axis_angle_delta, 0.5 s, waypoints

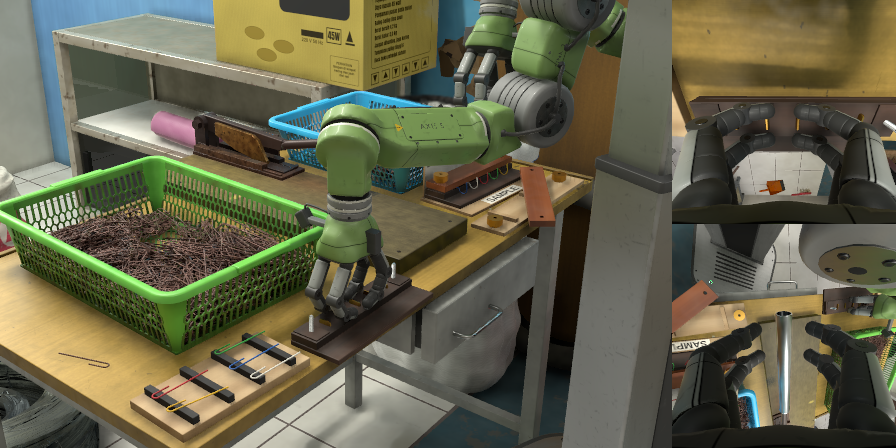R 207 105 223, -21 28 -93, -30 89 34, 48, tips 18 -32 146, 18 32 147, -18 32 147, -18 -32 147. L 81 433 17, 0 0 -100, 35 -94 0, 18, tips 18 17 131, 18 -17 130, -18 -17 130, -18 17 130. Base. Camera -819 983 621, 79 -46 -41, -51 -86 -1

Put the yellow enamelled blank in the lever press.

right position: 0.0 0.0 0.0; gripper: 4.8; thumb: 0.0 0.0 0.0; index: 0.0 0.0 0.0; middle: 0.0 0.0 0.0; ring: 0.0 0.0 0.0
left position: -0.6 2.4 5.4; rotation: 0.05 -0.08 1.00 6.4; gripper: 1.6; thumb: 0.0 -0.1 0.0; index: 0.0 0.1 0.0; middle: 0.0 0.1 0.0; ring: 0.0 -0.1 0.0
base: 0.0 0.0 0.0
